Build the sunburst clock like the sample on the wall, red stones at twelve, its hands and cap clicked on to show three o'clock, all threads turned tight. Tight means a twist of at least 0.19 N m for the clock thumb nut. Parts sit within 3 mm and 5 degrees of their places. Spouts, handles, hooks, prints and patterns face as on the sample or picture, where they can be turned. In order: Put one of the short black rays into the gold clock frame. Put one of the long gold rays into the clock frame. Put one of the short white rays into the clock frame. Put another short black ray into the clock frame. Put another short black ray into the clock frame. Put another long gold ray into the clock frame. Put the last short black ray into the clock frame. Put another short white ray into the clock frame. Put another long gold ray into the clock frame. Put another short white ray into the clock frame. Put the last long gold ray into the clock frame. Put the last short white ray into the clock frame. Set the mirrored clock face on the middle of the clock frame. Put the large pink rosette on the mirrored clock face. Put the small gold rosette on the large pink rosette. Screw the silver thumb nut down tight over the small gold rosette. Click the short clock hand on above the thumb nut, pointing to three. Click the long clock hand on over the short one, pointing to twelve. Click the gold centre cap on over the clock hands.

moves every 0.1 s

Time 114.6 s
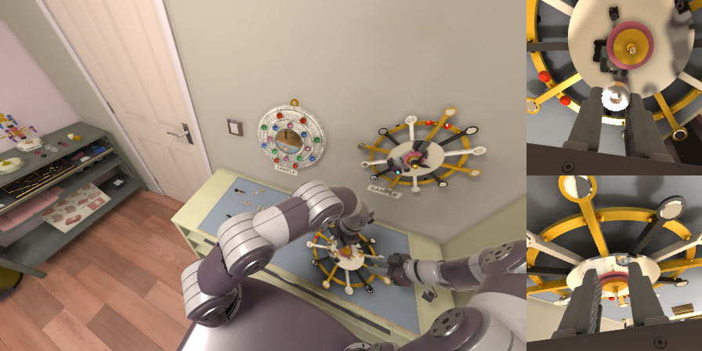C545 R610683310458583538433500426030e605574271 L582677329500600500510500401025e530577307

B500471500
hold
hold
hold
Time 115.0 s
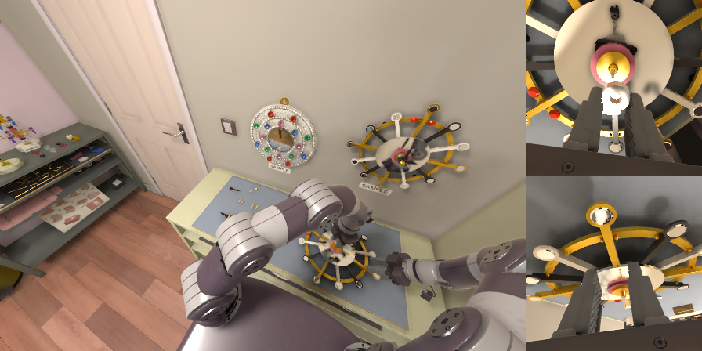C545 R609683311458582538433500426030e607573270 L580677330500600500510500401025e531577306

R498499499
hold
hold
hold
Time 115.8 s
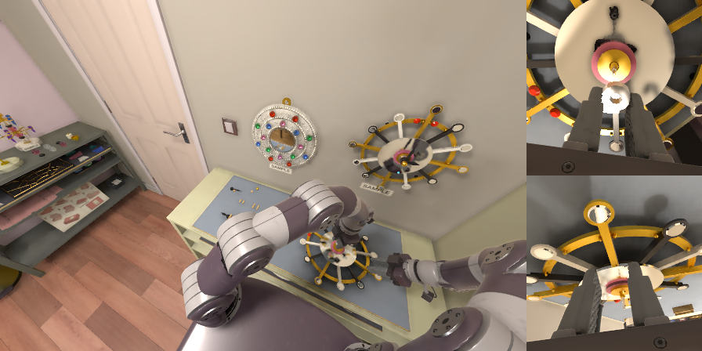C545 R610683310458582538433501426030e607574270 L582677330500600500510500401025e532577306

R496510503 L510510505
R495512504 L507513504
R494511504 L501513502
R493510504 L498512500
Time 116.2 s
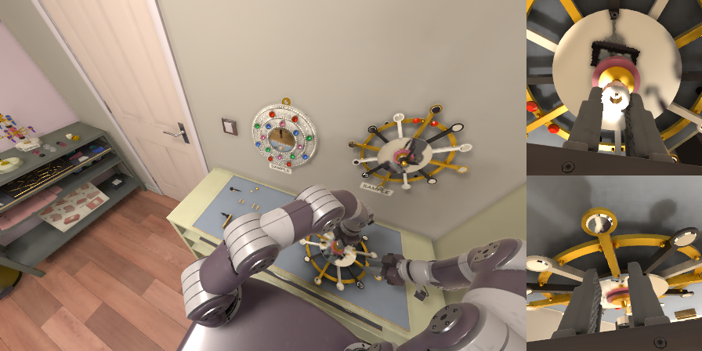C545 R607689312458582538433500425030e608578272 L584683331500600500510500401025e534583307

R494510504 L498511499
R495511504 L499508499
R496510503 L499506499500500499500
R497506502 L499506499
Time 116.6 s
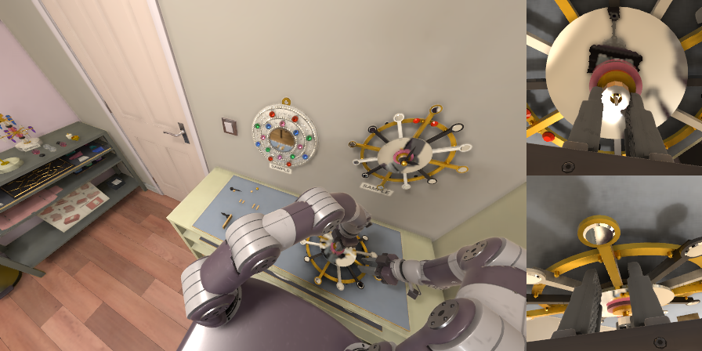C545 R606693314458582538433500425030e608582275 L584687331501600500510500401025e535585308

R497501500500500500470 L499505500500504500500
L498502502500524500500
L499501503501546500500
L500501504501556500500
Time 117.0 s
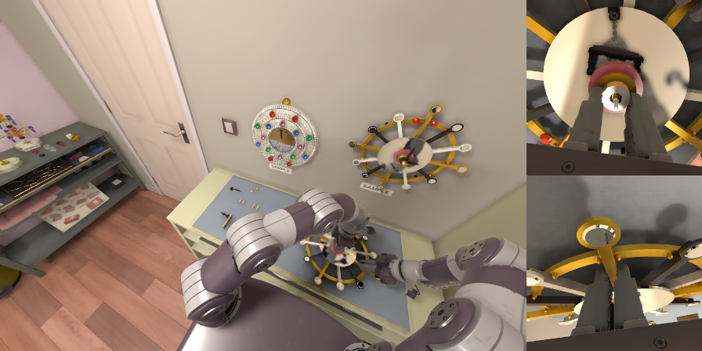C545 R606693314458582538433500426008e608582275 L584688332500600500465500406025e536587308

L501501504500558500500
L502501503500559500500
L502501503500558499500
L503501502500558500500
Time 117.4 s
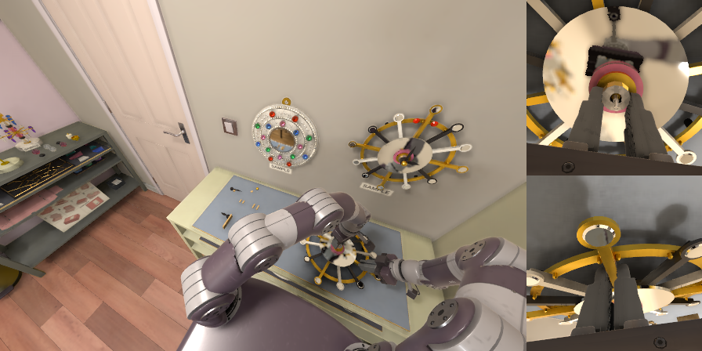C545 R606693314458582538433500426008e608582275 L586688333500600500406500466025e536588309

L503501501500558500500
L503501500500559500500
L503501499500559500500
L503501498500559500500
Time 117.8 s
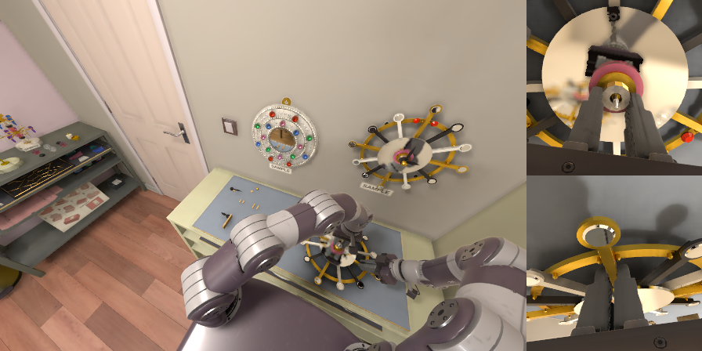C545 R606693314458582538433500426008e608582275 L588688333500600500413500550025e537589309

L502501497500559500500
L502501496500559500500
L501501496500559500500
L500501496500558500500
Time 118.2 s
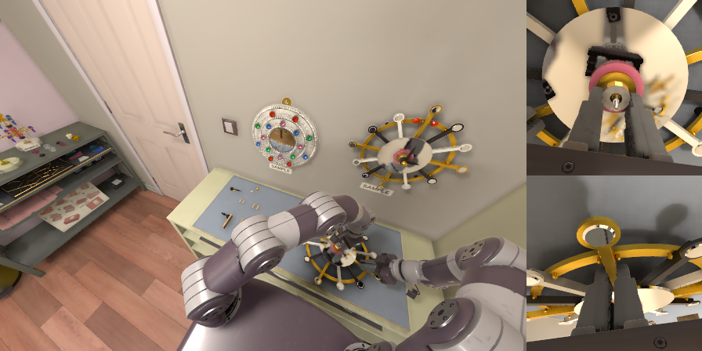C545 R606693314458582538433500426008e608582275 L589688332500600500483500599025e538589308

L499501495500558500500
L498501495500559500500
L497501496500559500500
L496501496500559500500
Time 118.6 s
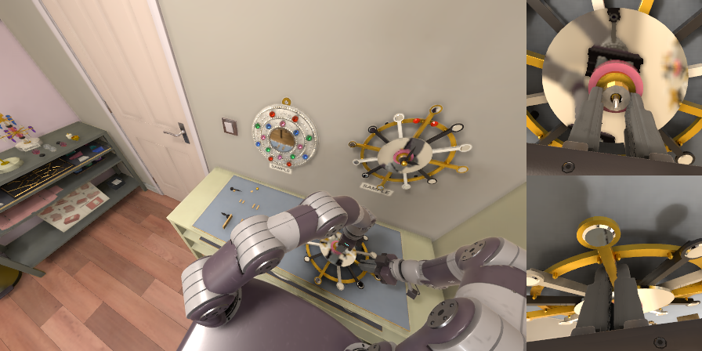C545 R606693314458582538433500426008e608582275 L588688330500600500565500576025e538588307

L495501497500559500500
L495501498500558500500
L494501498500558500500
L494501499500559500500
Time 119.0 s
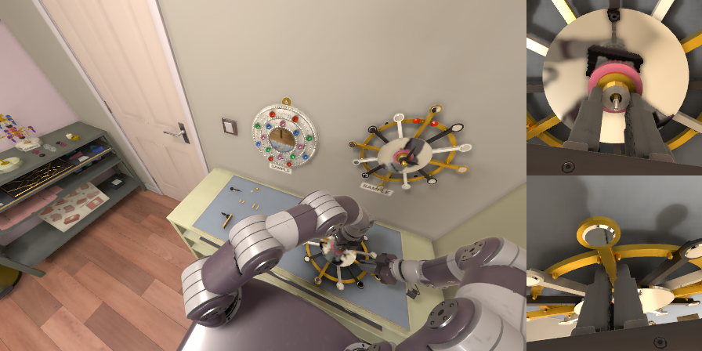C545 R606693314458582538433500426008e608582275 L586688329501600500600499500025e537587307

L494501500500559500500
L494501501500559500500
L495501502500555500500
L496501501500534500500
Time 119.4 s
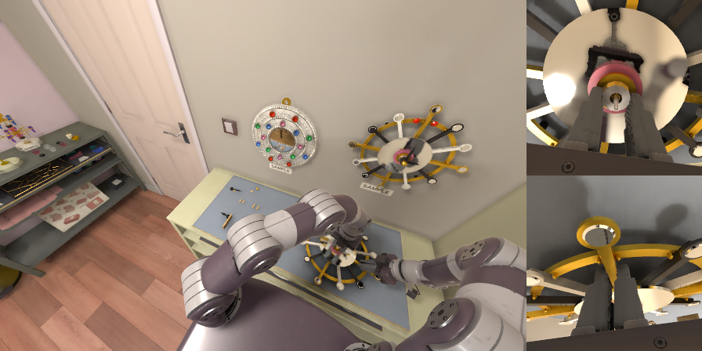C545 R606693314458582538433500426008e608582275 L585688330501600500569499428025e536586307

L498501500500512500500
hold
hold
L498501500500501500513
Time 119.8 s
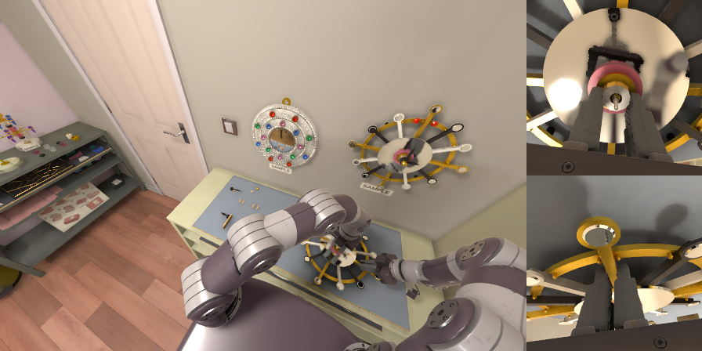C545 R606693314458582538433500426008e608582275 L585688330501600500566500425026e536586307

hold
L499500500500500500500
hold
L499498499500496500500
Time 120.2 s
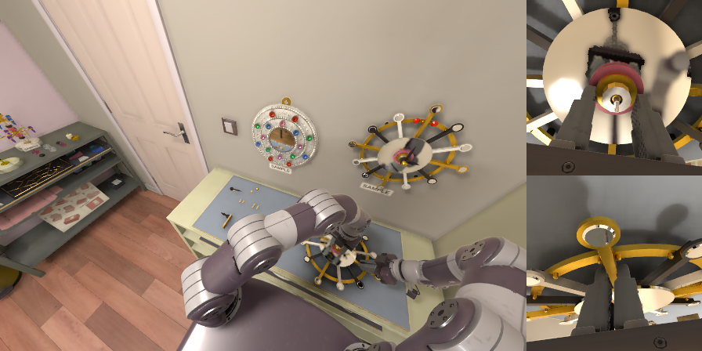C545 R606693314458582538433500426008e608582275 L585689330500600500566500425038e536586307

L501498499500476500500
L503498500500455500500
L503498501500445500500
L502498502500443500500
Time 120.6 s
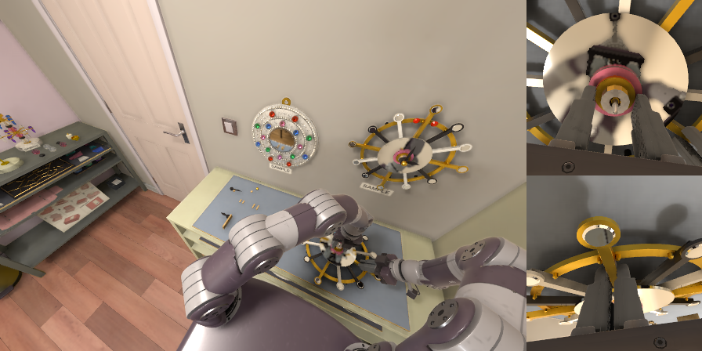C545 R606693314458582538433500426008e608582275 L586688330500600500598500481038e537587307

L500498503500443500500
L499498503500444500500
L499499501500443500500
L499499500500443500500
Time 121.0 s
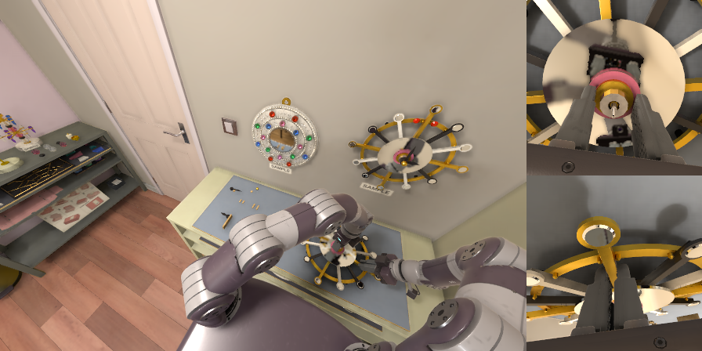C545 R606693314458582538433500426008e608582275 L586688331500600500578500562038e537587308

L499499500500444500500
L498499500500444500500
L498499499500443500500
L499499499500443500500
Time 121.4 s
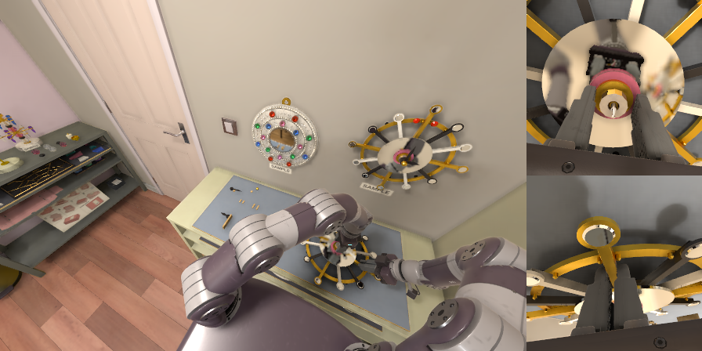C545 R606693314458582538433500426008e608582275 L586688331500600500494500600038e537587308

L499499499500443500500
L499499499500443500500
L499499500500443500500
L499499500500443500500
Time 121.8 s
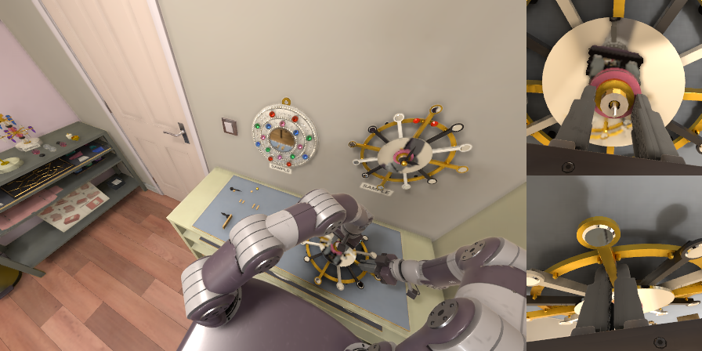C545 R606693314458582538433500426008e608582275 L586688331500600500427500569038e537587308

L499499500500444500500
L498499499500444500500
L498499499500443500500
L499499499500443499500
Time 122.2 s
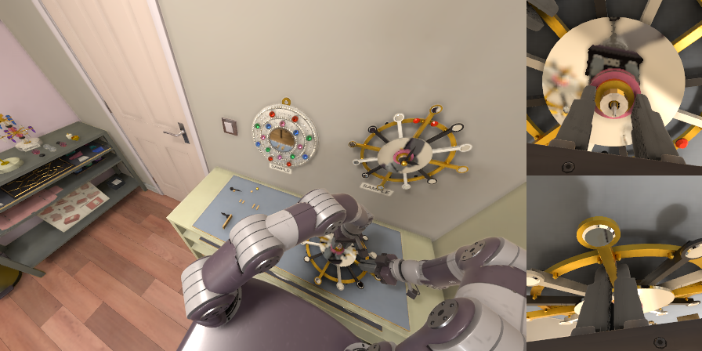C545 R606693314458582538433500426008e608582275 L586688331500600500400500491038e537587308

L499499500500443499500
L499499500500447500500
L499499499500467500500
hold
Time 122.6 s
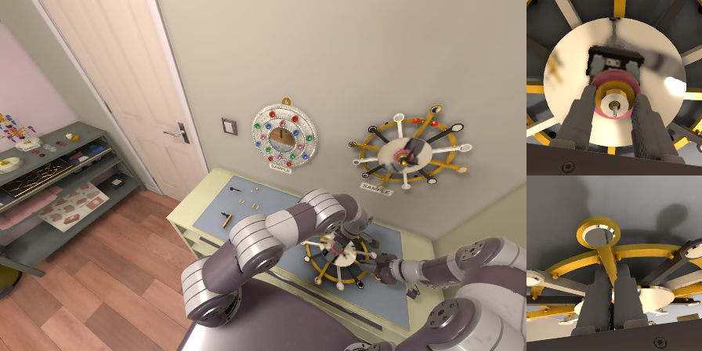C545 R606693314458582538433500426008e608582275 L586688331501600500424500434038e537587308

hold
hold
L498499500500500500461
L498500501500504500500
L498500500500524500500
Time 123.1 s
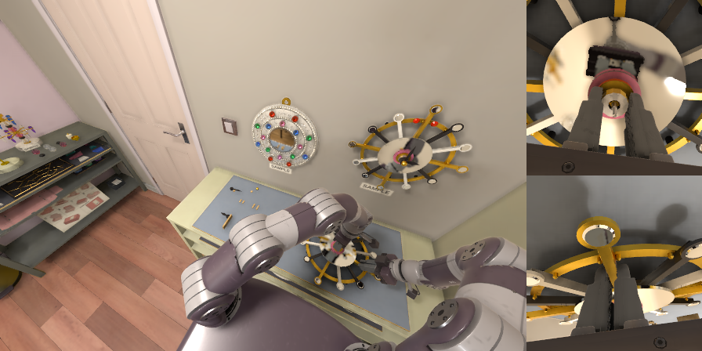C545 R606693314458582538433500426008e608582275 L586688331501600500423500436026e537587308

L499500500501545500500
L499500500500555500500
L499500500500557500500
L498500500500557500500
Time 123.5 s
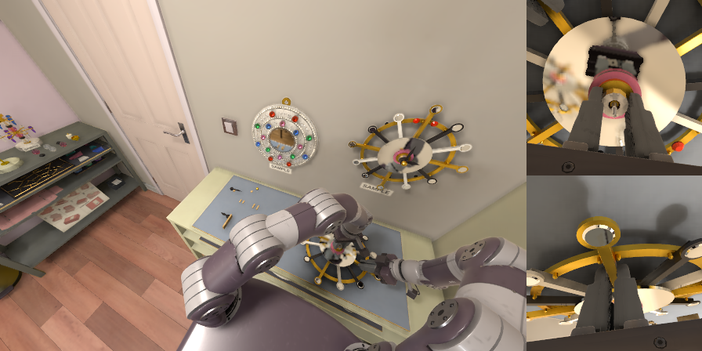C545 R606693314458582538433500426008e608582275 L586688331500600500400500506025e537587308

L498500500500557500500
L498500500500557500500
L498500500500557500500
L498500500500557500500
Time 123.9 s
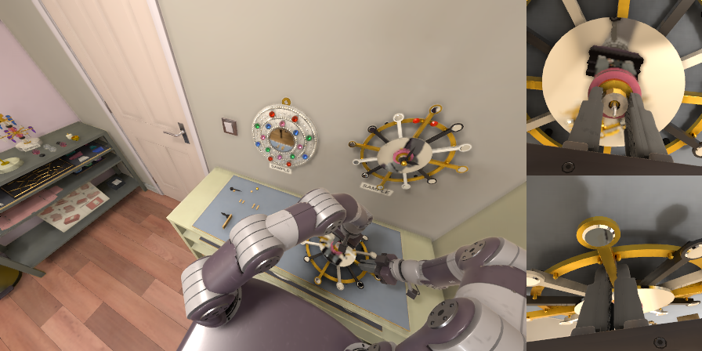C545 R606693314458582538433500426008e608582275 L586688331500600500440500580025e537587308

L498500500500557500500
L498500500500556500500
L498500500500557500500
L498500500500557500500
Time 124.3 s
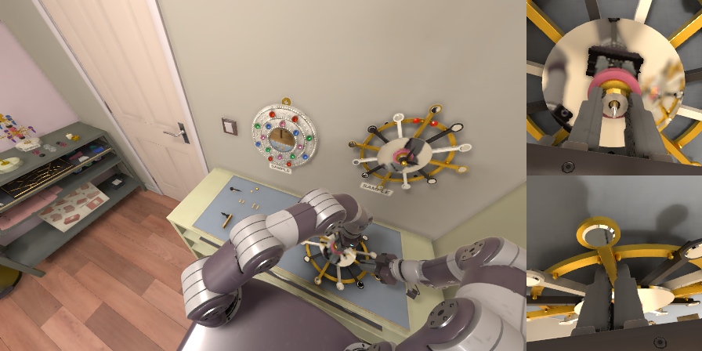C545 R606693314458582538433500426008e608582275 L586688331500600500531500595025e537587308

L498500500500557500500
L498500501500557500500
L498500501500557500500
L498500501500557500500
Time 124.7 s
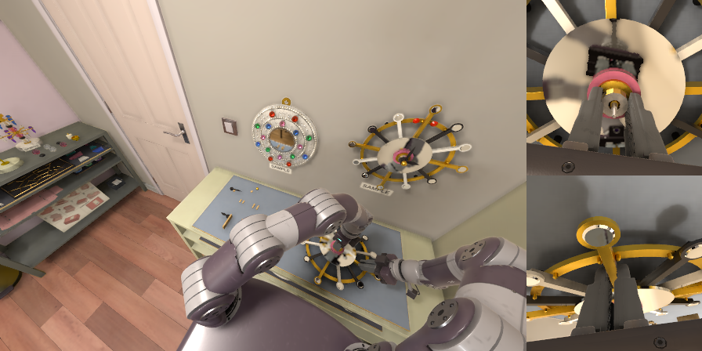C545 R606693314458582538433500426008e608582275 L586688332500600500587500549025e537587308

L498500500500557500500
L498500500500557500500
L498500500500557500500
Re502500500 L499500500500556500500e499505500
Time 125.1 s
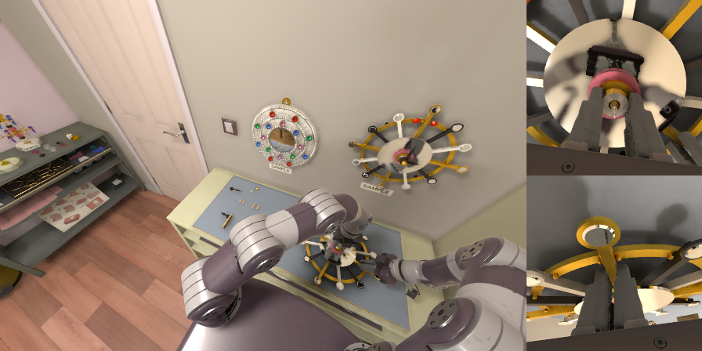C545 R606693314458582538433500426008e608582275 L586688331500600500594500465025e537587308

L499500500500553500500
L499500500500533500500
L499500500500512500500
hold
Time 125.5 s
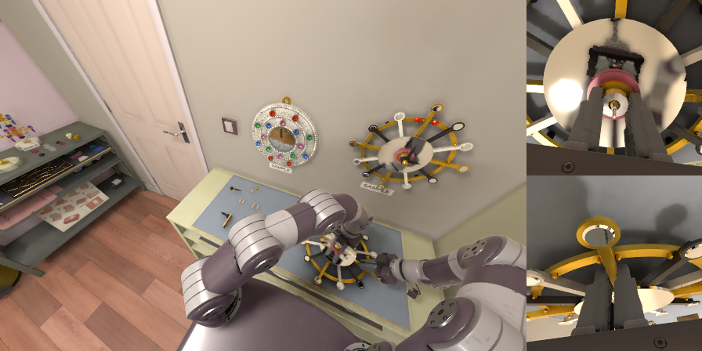C545 R606693314458582538433500426008e608581275 L586687331500600500565500424025e537587308

hold
L499500500500500500513
hold
hold
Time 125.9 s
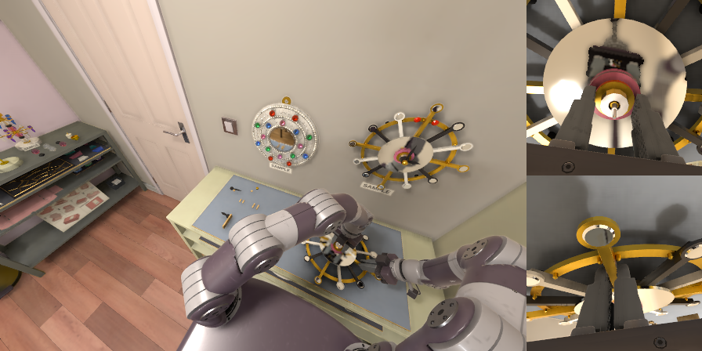C545 R606693314458582538433500426008e608581275 L586687331500600500565500424038e537587308

L499499500500499500500
L498499499500495500500
L498499499500476500500
L499499500500454500500
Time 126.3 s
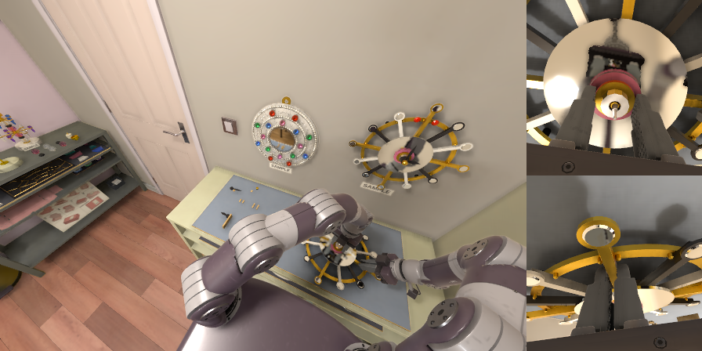C545 R606693314458582538433500426008e608581275 L586687331500600500576500435038e537587308

L499499500500444500500
L499499499500443500500
L499498499500442500500
L499498499500442500500
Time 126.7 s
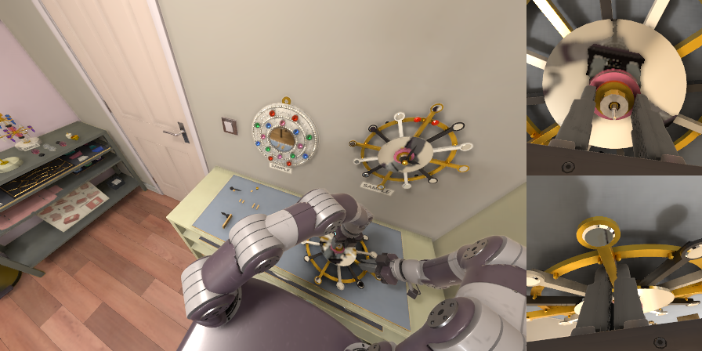C545 R606693314458582538433500426008e608581275 L586687331500600500599500515038e537587308

L499499500500442500500
L499499500500442500500
L499499500500442500500
L498499499500442500500
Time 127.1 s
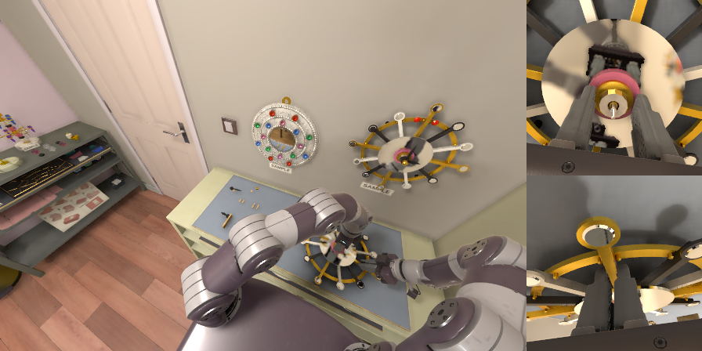C545 R606693314458582538433500426008e608581275 L586687332501600500552500585038e537587308

L498499499500442500500
L499499499500442500500
L499499500500442500500
L499499500500442500500
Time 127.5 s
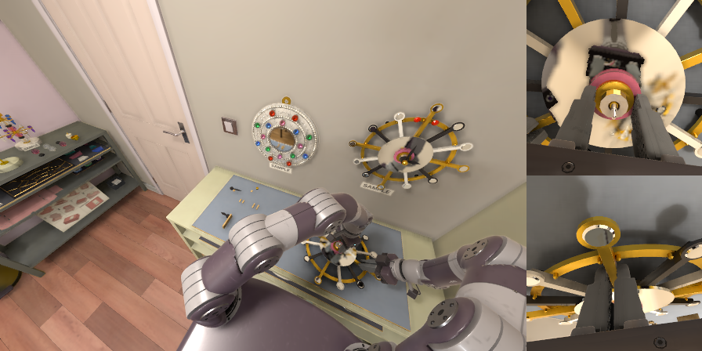C545 R606693314458582538433500426008e608581275 L586687331501600500468500595038e537587308

L499499500500442500500
L499499499500443500500
L499499499500443500500
L499499499500442500500
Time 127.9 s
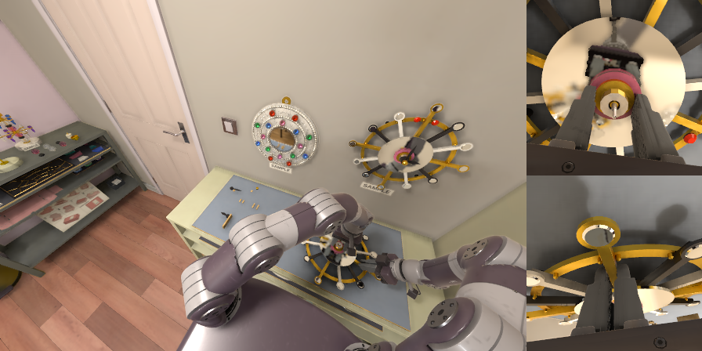C545 R606693314458582538433500426008e608581275 L586687331500600500407500537038e537587308

L499499500500442500500
L498499500500442500500
L498499500500442499500
L499499499501442499500
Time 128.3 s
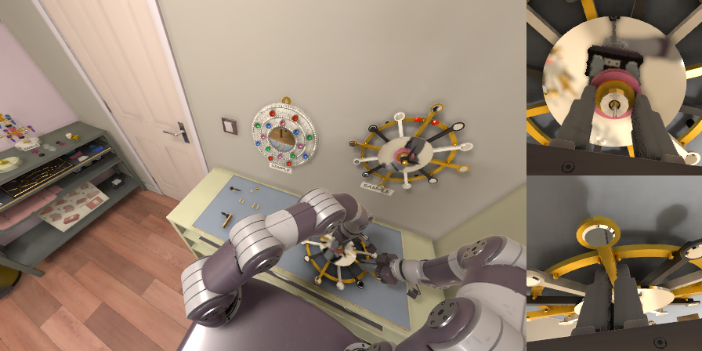C545 R606693314458582538433500426008e608581275 L586687332500600500412500453038e537587308

L499499499500442500500
L499499499500446500500
L498499500500466500500
hold
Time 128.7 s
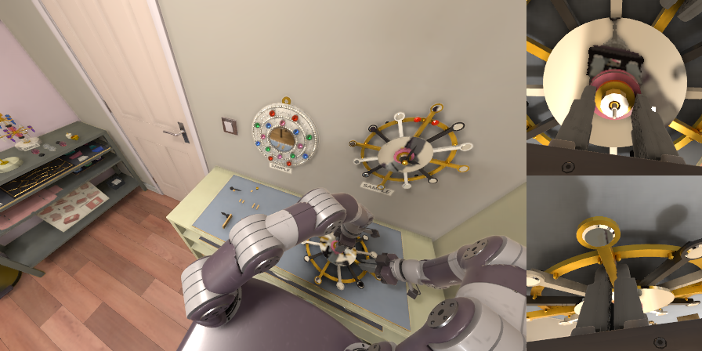C545 R606693314458582538433500426008e608581275 L586687331500600500466500406038e537587308

hold
hold
L499499499500500500461
L500499499500504500500
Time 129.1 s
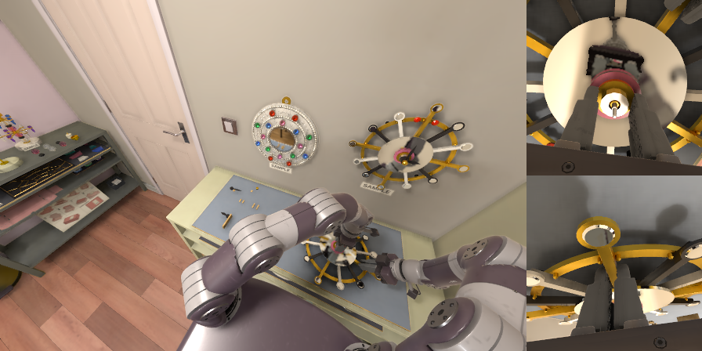C545 R606693314458582538433500426008e608581275 L586687331500600500466500406026e537587308

L499500499500524499500
L499500499500546499500
L499500499500556500500
L499500499500558500500
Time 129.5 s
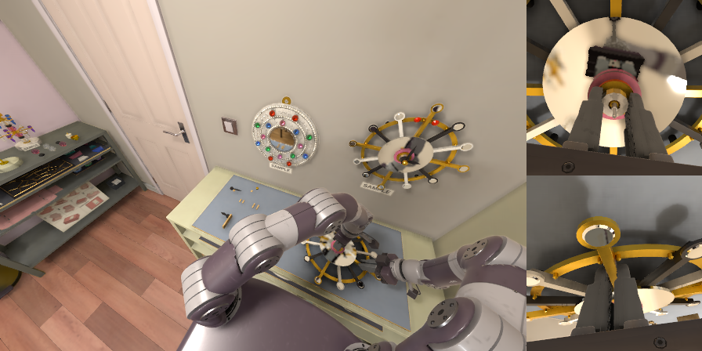C545 R606693314458582538433500426008e608581275 L586687331501600500415500447025e537587308

L499500499500558500500
L499500499500558500500
L499500499500558500500
L499500499500558500500
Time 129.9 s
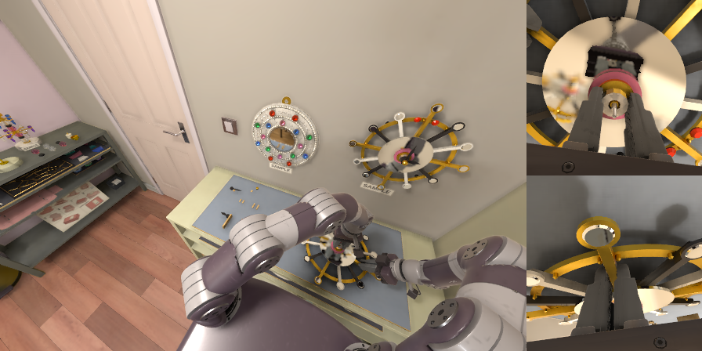C545 R606693314458582538433500426008e608581275 L586687331500600500405500531025e537587308

L499500499500558500500
L499500499500558500500
L498500499500557500500
L498500499500558500500
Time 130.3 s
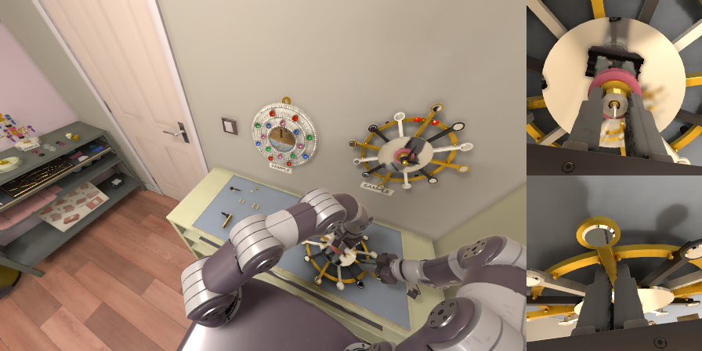C545 R606693314458582538433500426008e608581275 L586687331500600500463500593025e537587308

L498500499500558500500
L498500499500558500500
L498500499500558500500
L498500500500558500500
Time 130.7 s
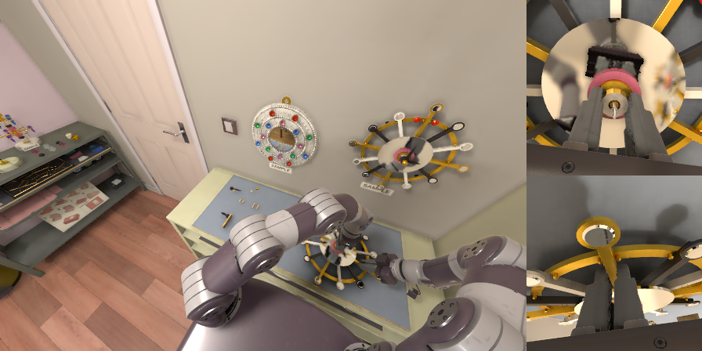C545 R606693314458582538433500426008e608581275 L586687331500600500547500588025e537587308

L498500500500558500500
L498500500500558500500
L498500500500558500500
L498500500500558500500
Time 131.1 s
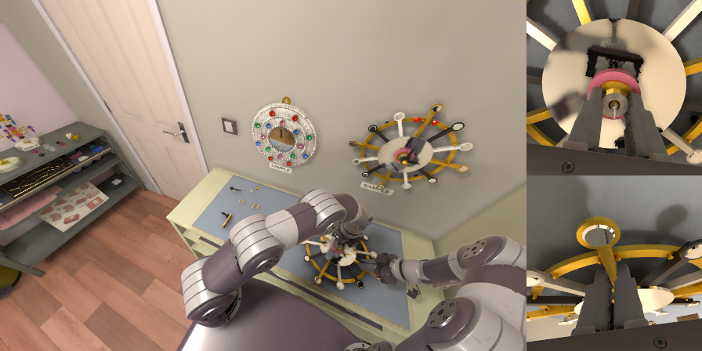C545 R606693314458582538433500426008e608581275 L586687331500600500600500509025e537587308

L499500500500558500500
L499500500500558500500
L499500500500558500500
L499500500500554500500
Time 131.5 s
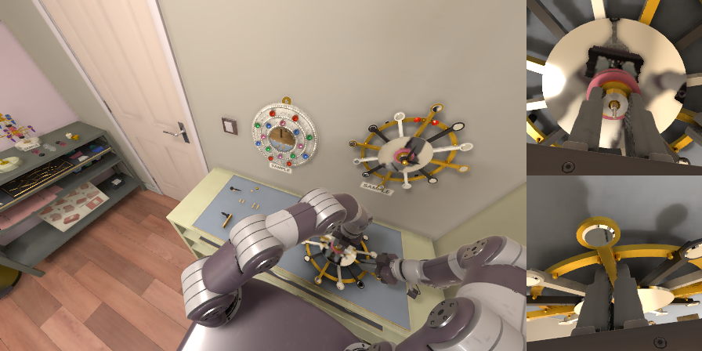C545 R606693314458582538433500426008e608581275 L586687331501600500579500438025e537587308

L499500500500533500500
L499500500500512500500
hold
hold
